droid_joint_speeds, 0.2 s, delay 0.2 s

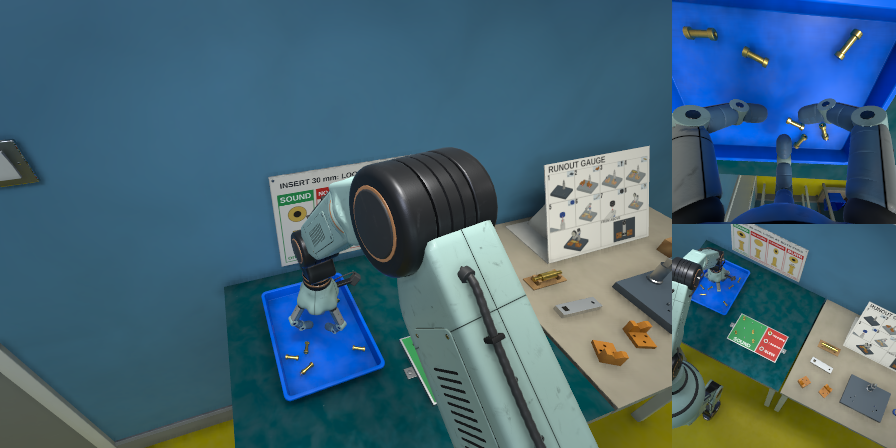R joints -9 37 96 -2 40 -146, 507 78 58, 0 -1 -100, -91 41 0, 35, tips 0 -28 133, 21 13 133, -21 12 133. Torso joints 271. Base. Camera 55 184 732, 74 -24 -63, -31 -95 0

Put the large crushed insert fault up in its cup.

[-0.15, 0.03, -0.02, -0.04, 0.00, 0.15, 0.85, 0.000, 0.018, 0.000, -0.006, -0.007, 0.001, 0.007, -0.002, 0.001, 0.000, 0.000, 0.000, 0.00]
